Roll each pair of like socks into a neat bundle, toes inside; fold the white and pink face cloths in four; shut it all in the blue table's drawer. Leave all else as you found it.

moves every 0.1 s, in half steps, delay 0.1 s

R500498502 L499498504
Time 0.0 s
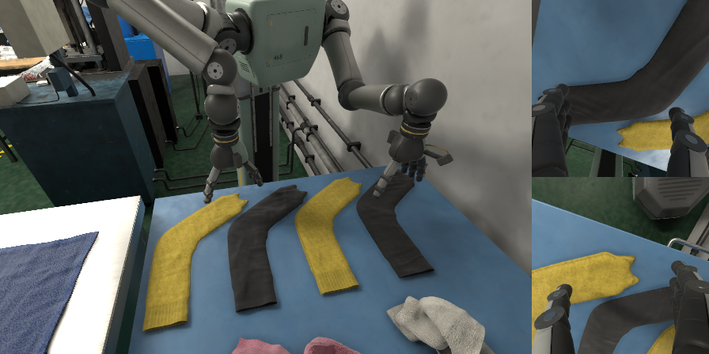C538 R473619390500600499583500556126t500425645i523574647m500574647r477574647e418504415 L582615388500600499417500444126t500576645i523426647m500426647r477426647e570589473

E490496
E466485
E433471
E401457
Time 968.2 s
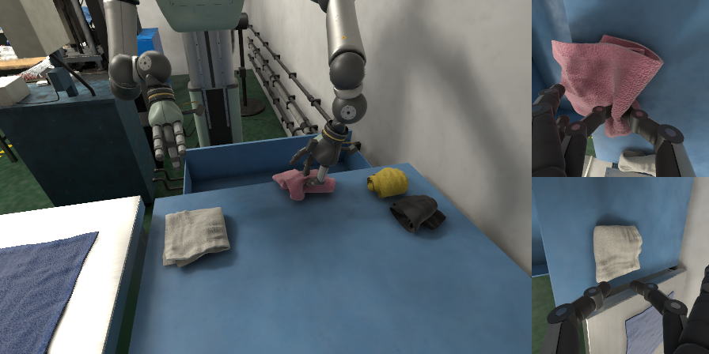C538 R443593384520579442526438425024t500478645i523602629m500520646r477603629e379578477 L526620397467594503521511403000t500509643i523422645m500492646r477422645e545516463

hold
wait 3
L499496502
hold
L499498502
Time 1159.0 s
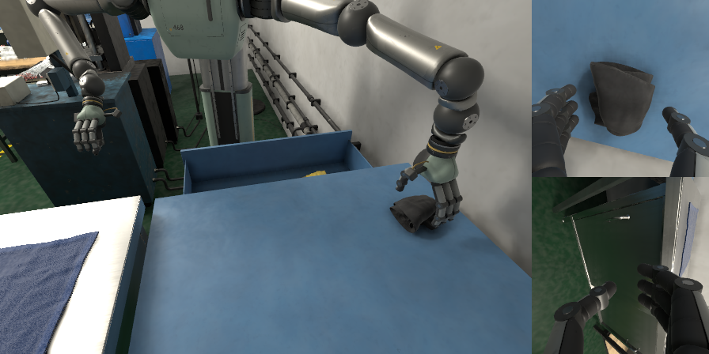C538 R352620442512565425510424436027t500486645i523531647m500531647r477531647e298526539 L594621374501600497460503591114t500567645i523435647m500435646r477435647e551532435

L500528502502500500500
L498528502
L498516502
hold
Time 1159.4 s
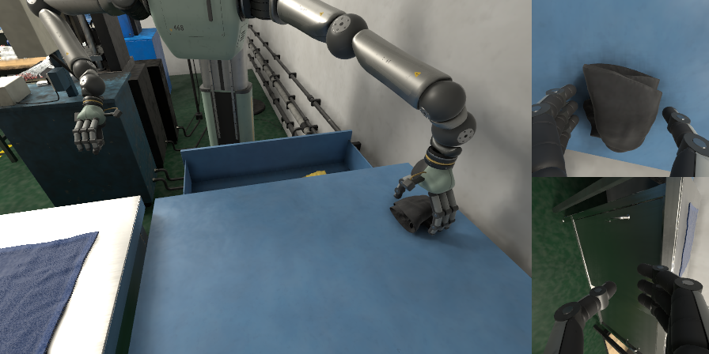C538 R351619442512565425510424436027t500486645i523531647m500531647r477531647e298526539 L594628374501600498460502591114t500567645i523435647m500435646r477435647e547537434

L498498504
hold
Lt500497500i500502500m500502500r500501500
Lt500493500i500505500m500506500r500504500
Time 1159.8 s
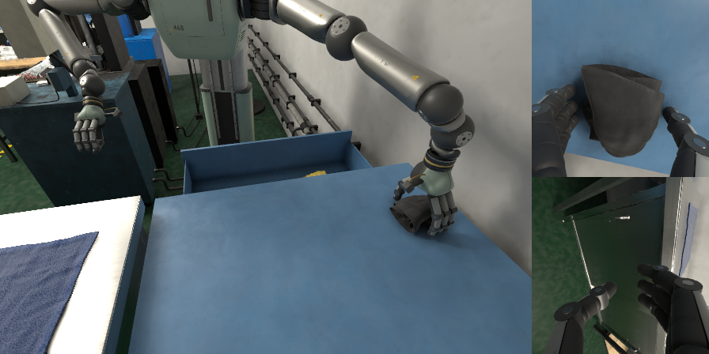C538 R351619442512564425510424436027t500486645i523531647m500531647r477531647e298526539 L594628374501600498460502591112t500565645i523436647m500436646r477435647e547537434

Lt500490500i500508500m500509500r500508500
Lt500489500i500510500m500511500r500510500
Li500511500m500511500r500511500
Lt500494500i500512500m500511500r500511500
L498498502t500495500i500512500m500512500r500511500
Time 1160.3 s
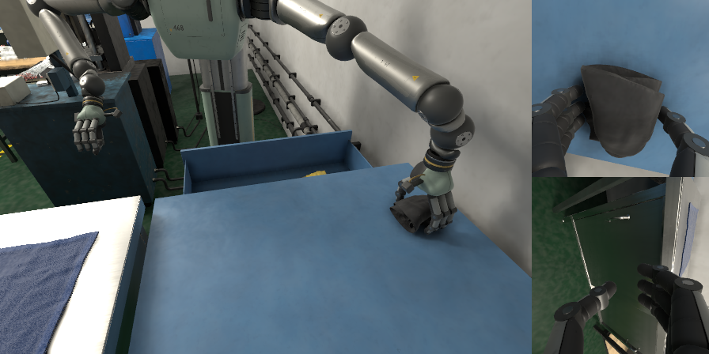C538 R351619442512564424510424436027t500486645i523531647m500531647r477531647e298526539 L594628374501600498460502591090t500555645i523447647m500448646r477446647e547537434

Lt500494500i500512500m500512500r500511500
Lt500493500i500512500m500512500r500511500
Lt500492500i500512500m500512500r500512500
Lt500491500i500512500m500512500r500512500
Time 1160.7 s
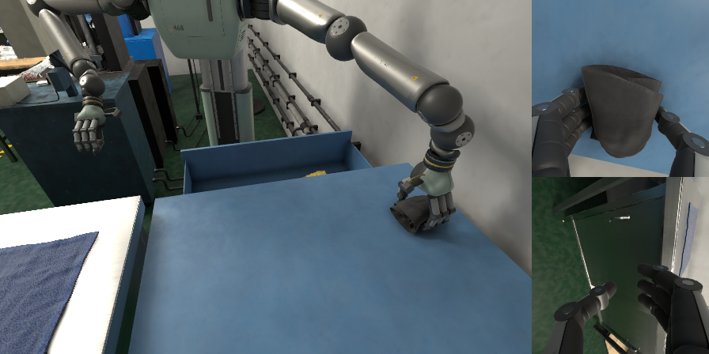C538 R351619442512564425510424436027t500486645i523531647m500531647r477531647e298526539 L594628373501600498460502591071t500550645i523461647m500462646r477459647e547537434

Lt500490500i500505500m500505500r500511500
Lt500490500i500505500m500505500r500505500
Lt500490500i500503500r500505500
Lt500489500
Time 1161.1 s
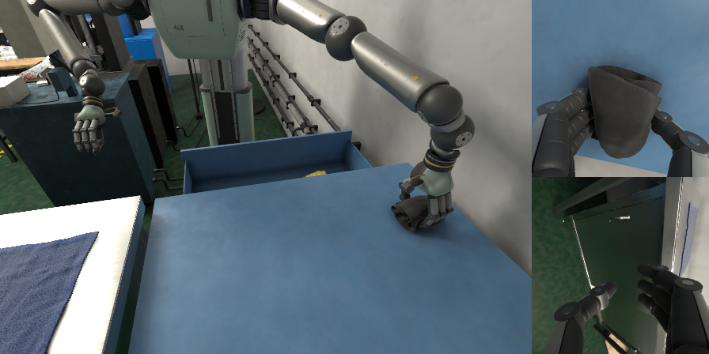C538 R351619442512564424510424436027t500486645i523531647m500531647r477531647e298526539 L594628373501600498460502591053t500540645i523469647m500470647r477469647e547537434

Lt500495499i500503499m500503499r500505499
Lt500486497i500509498m500509498r500510498
Lt500478494i500515497m500515497r500515497
Lt500479494r500513497
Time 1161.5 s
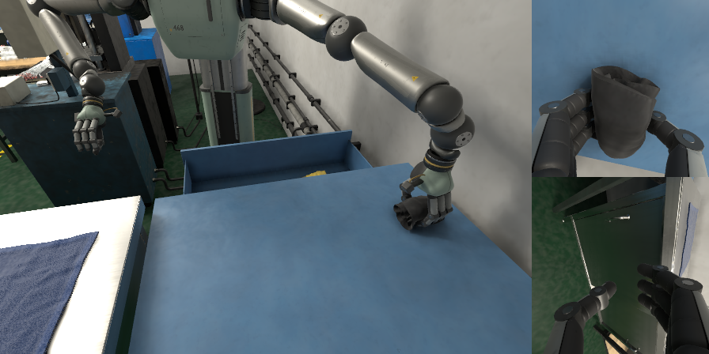C538 R351619442512564425510424436027t500486645i523531647m500531647r477531647e298526539 L594628373501600498460502591038t500530644i523475646m500475645r477476646e547537434

Lt500487497i500509499m500510499r500510498
Lt500496500i500505500m500506500r500506500
Lt500500501m500505500r500503500
Lt500501501i500502501m500504500r500502501
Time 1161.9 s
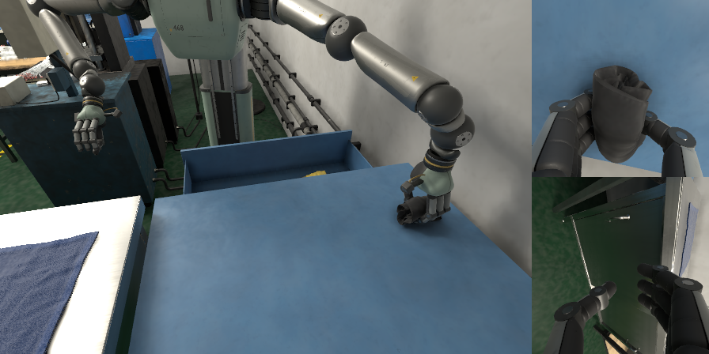C538 R351619442512564424510424436027t500486645i523531647m500531647r477531647e298526539 L594628373501600498460502591023t500522643i523484645m500482646r477484645e547537434

Lt500501501
Lt500501501i500500501m500503500
Lt500501501m500502500r500501500
hold
hold
Lt500501500
hold
hold
hold
hold
hold
Lm500501500
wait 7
L499478506
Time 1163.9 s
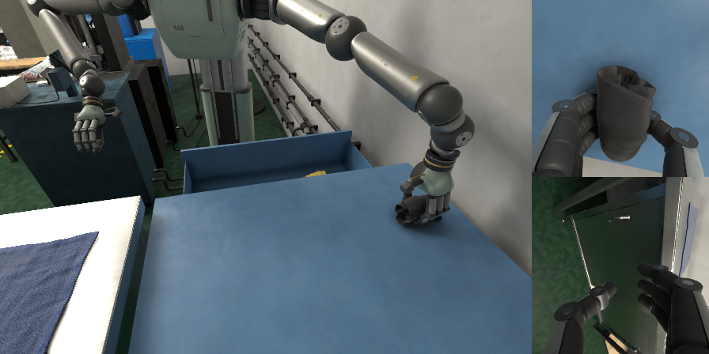C538 R351619442512564424510424436027t500486645i523531647m500531647r477531647e298526539 L594628373501600498460502591027t500527645i523484646m500482647r477485646e547537434

L499458508e527460511
L497448512498500500500e556442530
L496450519e561444543
L494448523496502498500e569452557
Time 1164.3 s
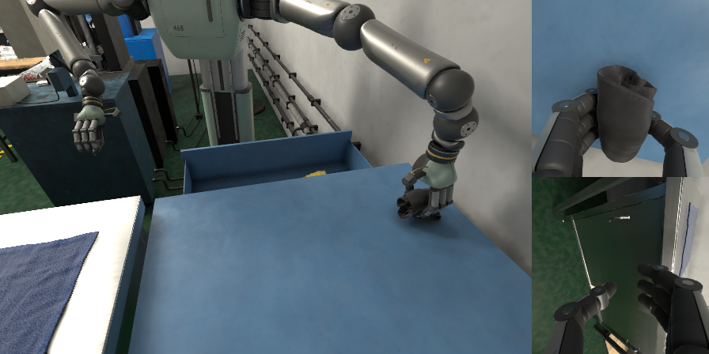C538 R351619442512564425510424436027t500486645i523531647m500531647r477531647e298526539 L594620375501600497460503591027t500527645i523484646m500482647r477485646e557527440

L491454527496504498500
L491454525496504498500
L489458527496504498500
L490464535496504498500
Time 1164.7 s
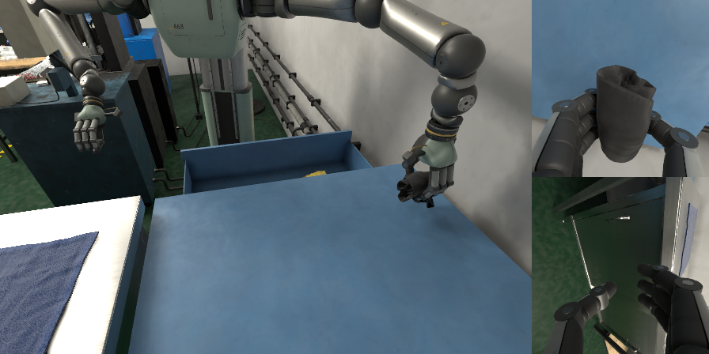C538 R352619443512564425510424436027t500486645i523531647m500531647r477531647e298526539 L592610380503600494462506592027t500527645i523484646m500482647r477485646e570520453

L489474544496504500500
L487482548496504500500
L487486548496506498500
L487486548496506498500
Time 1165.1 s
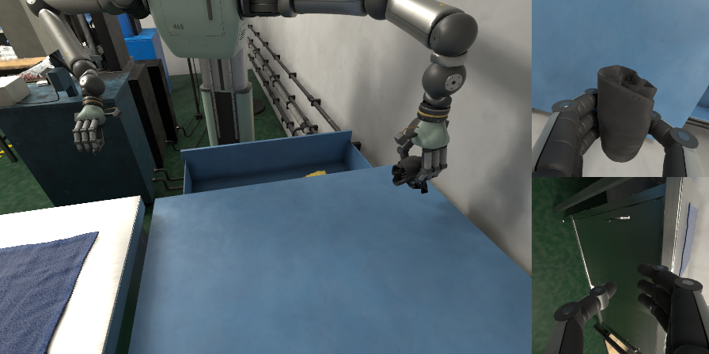C538 R352619443512564424510424436027t500486645i523531647m500531647r477531647e298526539 L590605389503600491465510593027t500527645i523484646m500482647r477485646e579519468

L485486550496504498500
L486486552496504498500
L489486546496504500500
L493490529
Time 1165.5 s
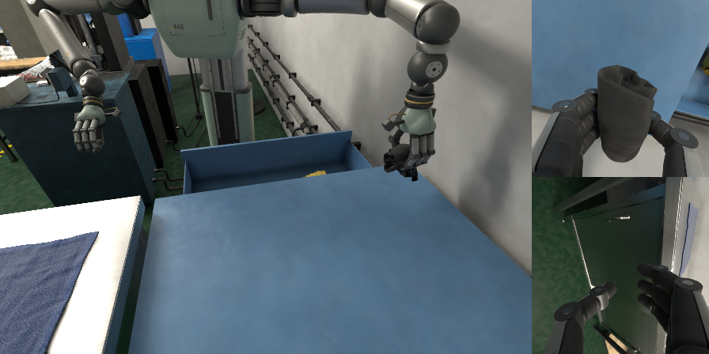C538 R352619442512564424510424436027t500486645i523531647m500531647r477531647e298526539 L587603399504599487469513594027t500527645i523484646m500482647r477485646e584521481

L497496510500502500500
hold
hold
hold
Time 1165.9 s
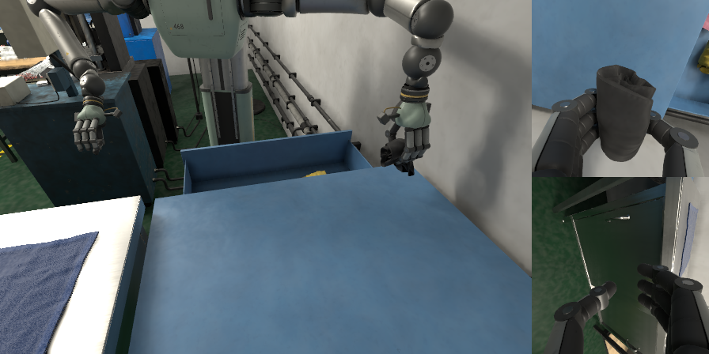C538 R352619442512565425510424436027t500486645i523531647m500531647r477531647e298526539 L587602401504599487470514594027t500527645i523484646m500482647r477485646e584521482

hold
hold
hold
hold
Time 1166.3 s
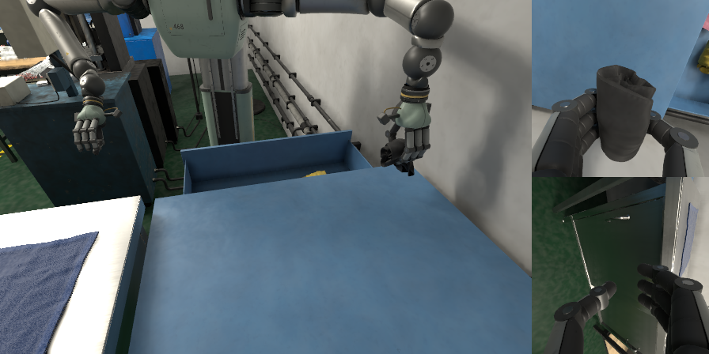C538 R352619443512564424510424436027t500486645i523531647m500531647r477531647e298526539 L587602401504599487470514594027t500527645i523484646m500482647r477485646e584521482

L493504529498498498500
L486508556496498498500e513516561
L485510568494498499500e514520571
L485510564494498499500e509518567
